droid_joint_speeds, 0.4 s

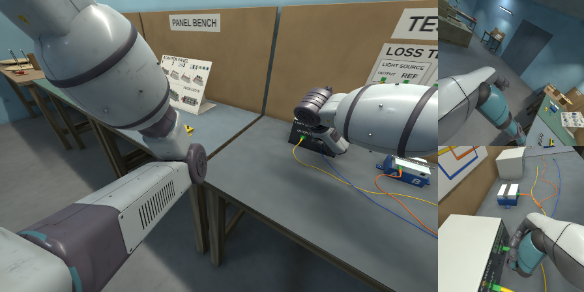R joints 132 18 -104 81 -116 91 0, 936 -33 48, 61 18 -77, -14 -93 -33, 0, tips 23 46 133, 27 68 136, 8 56 79. L joints 101 11 17 142 -79 -106 45, 394 573 447, 58 70 -41, 77 -63 0, 119, tips 21 14 152, 30 -130 154, 6 -130 154. Torso joints 280. Base. Camera 253 43 446, 71 40 -58, 49 -87 0

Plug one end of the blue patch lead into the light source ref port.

[0.00, -0.01, 0.00, -0.04, 0.00, -0.01, -0.02, 1.00, 0.000, 0.000, 0.000, 0.000, 0.000, 0.000, 0.000, 0.000, 0.000, 0.00, 0.00, 0.00, 0.00, 0.00, 0.00, 0.00, 0.00, 0.000, 0.000, 0.000, 0.000, 0.000, 0.000, 0.000, 0.000, 0.000, 0.000, 0.000, 0.000, 0.000]
